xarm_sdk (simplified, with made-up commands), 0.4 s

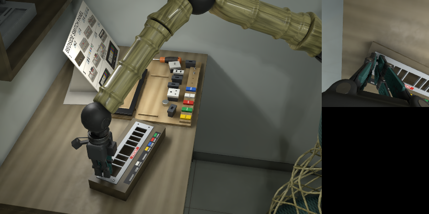R 912 -209 862, 0 1 -100, -60 -80 -1, 8. Base. Camera 1052 649 1868, -28 -70 -65, -93 36 0
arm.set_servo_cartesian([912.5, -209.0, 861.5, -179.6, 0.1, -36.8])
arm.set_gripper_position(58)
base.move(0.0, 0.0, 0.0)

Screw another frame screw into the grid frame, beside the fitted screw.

arm.set_servo_cartesian([912.5, -208.3, 858.8, -179.9, -0.3, -36.8])
arm.set_gripper_position(0)
